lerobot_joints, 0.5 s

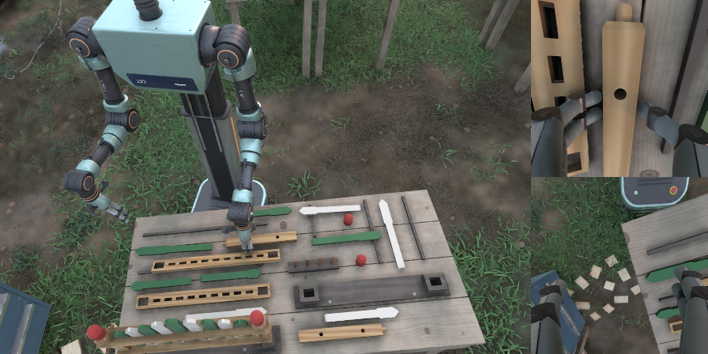R joints 3 0 99 0 -102 -90, 433 -238 164, 0 0 -100, 0 100 0, 126, tips 0 -75 146, 12 74 147, -12 74 147. L joints -2 6 78 6 -76 14, 389 280 21, 0 0 -100, -96 -27 0, 43, tips 0 31 145, 12 -29 146, -12 -29 146. Torso joints 874. Base. Camera 928 560 1323, -54 -17 -82, -20 98 -8
{"right_j1.pos": 3.0, "right_j2.pos": -0.1, "right_j3.pos": 98.8, "right_j4.pos": -0.1, "right_j5.pos": -101.8, "right_j6.pos": -90.0, "right_grip.pos": 100, "right_thumb_x.pos": 0.0, "right_thumb_y.pos": -74.9, "right_thumb_z.pos": 145.6, "right_index_x.pos": 11.5, "right_index_y.pos": 73.6, "right_index_z.pos": 146.7, "right_middle_x.pos": -11.5, "right_middle_y.pos": 73.6, "right_middle_z.pos": 146.7, "left_j1.pos": -2.1, "left_j2.pos": 5.7, "left_j3.pos": 77.7, "left_j4.pos": 5.6, "left_j5.pos": -75.5, "left_j6.pos": 14.5, "left_grip.pos": 34, "left_thumb_x.pos": 0.0, "left_thumb_y.pos": 30.7, "left_thumb_z.pos": 144.9, "left_index_x.pos": 11.5, "left_index_y.pos": -29.3, "left_index_z.pos": 146.3, "left_middle_x.pos": -11.5, "left_middle_y.pos": -29.3, "left_middle_z.pos": 146.3, "t1.pos": 873.7, "forward.pos": 0.0, "left.pos": 0.0, "turn_left.pos": 0.0}

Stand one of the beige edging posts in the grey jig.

{"right_j1.pos": 3.0, "right_j2.pos": -0.1, "right_j3.pos": 98.8, "right_j4.pos": -0.1, "right_j5.pos": -101.8, "right_j6.pos": -90.0, "right_grip.pos": 100, "right_thumb_x.pos": 0.0, "right_thumb_y.pos": -74.9, "right_thumb_z.pos": 145.6, "right_index_x.pos": 11.5, "right_index_y.pos": 73.6, "right_index_z.pos": 146.8, "right_middle_x.pos": -11.5, "right_middle_y.pos": 73.6, "right_middle_z.pos": 146.8, "left_j1.pos": -2.1, "left_j2.pos": 5.7, "left_j3.pos": 77.7, "left_j4.pos": 5.7, "left_j5.pos": -75.5, "left_j6.pos": 14.5, "left_grip.pos": 14, "left_thumb_x.pos": 0.0, "left_thumb_y.pos": 13.6, "left_thumb_z.pos": 141.7, "left_index_x.pos": 11.5, "left_index_y.pos": -18.8, "left_index_z.pos": 144.5, "left_middle_x.pos": -11.5, "left_middle_y.pos": -18.7, "left_middle_z.pos": 144.4, "t1.pos": 873.7, "forward.pos": 0.0, "left.pos": 0.0, "turn_left.pos": 0.0}
